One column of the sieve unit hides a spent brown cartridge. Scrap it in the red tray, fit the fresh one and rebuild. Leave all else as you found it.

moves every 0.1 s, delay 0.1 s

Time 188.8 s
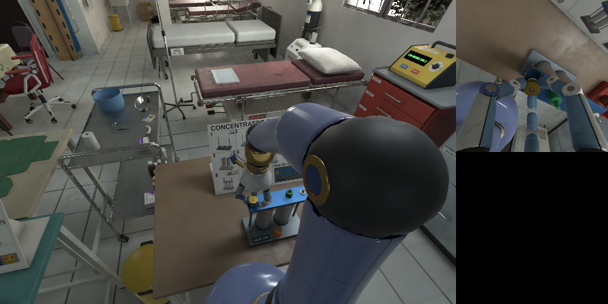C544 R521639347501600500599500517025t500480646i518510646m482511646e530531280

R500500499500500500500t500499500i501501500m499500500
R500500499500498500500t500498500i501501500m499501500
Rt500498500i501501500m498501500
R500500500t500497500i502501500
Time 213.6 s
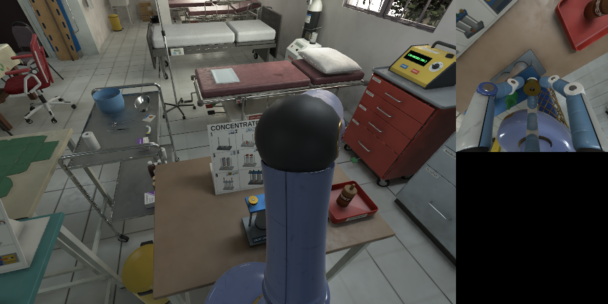C544 R564639357500600500562500421032t500476646i521511646m480512646e522537300

R500499500500496500500t500499501i501501501m498501501
R500496500500475500500i501501500
R500492500500453500500t500499500
R501488500500442500500
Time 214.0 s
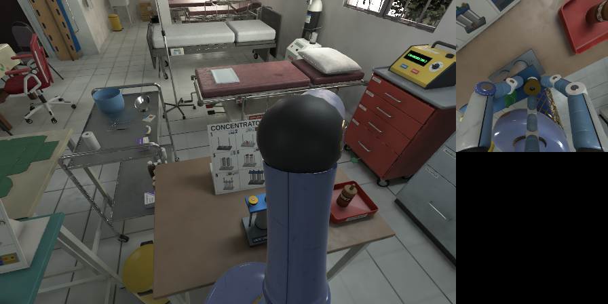C544 R564638357500600500579500439036t500474647i522513647m478513647e524536297

R500488500500439500500
R500492500500439500500
R500497500500439500500
R500499500500440500500
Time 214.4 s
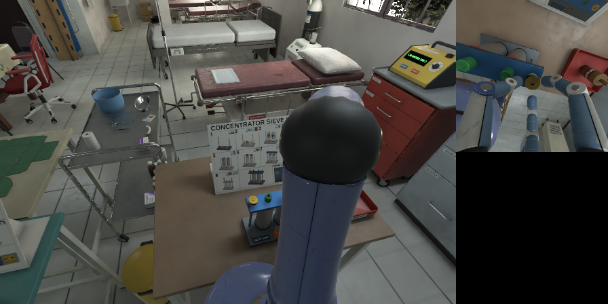C544 R564634357501600500597499523036t500474646i523513646m478513647e529534293

R500500500500440500500
R500500500500440500500
R500500500500439501500
R500500500500439501500
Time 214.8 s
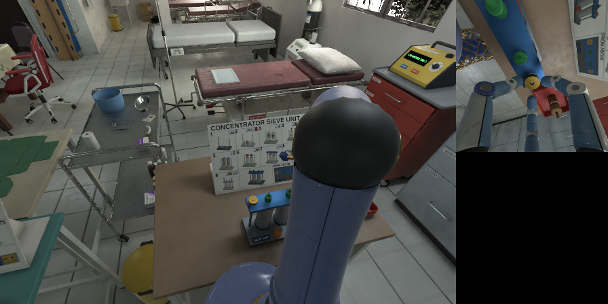C544 R564634357500600501544499590036t500474646i523513646m478513647e531534292

R500500500500439500500
R500499500500440500500
R500499500500439500500
R500500500500439500500
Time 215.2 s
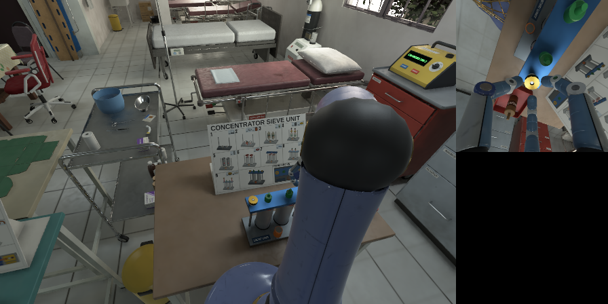C544 R564633357500600500458500591036t500474646i523513646m478513647e533533292

R500501500500439500500
R500506500500440500500
R501511500500439500500
R500512500500439500500
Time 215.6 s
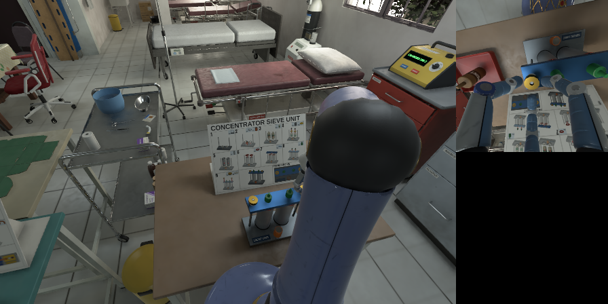C544 R564635358500600500403500524036t500474646i523513646m478513647e535534293

R500509500500444500500t500502500i498499500m503498500
R500505500501465500500t500504500i496498500m505497500
Rt500504500
R500500500500500500500t500504500i496498500m504498499
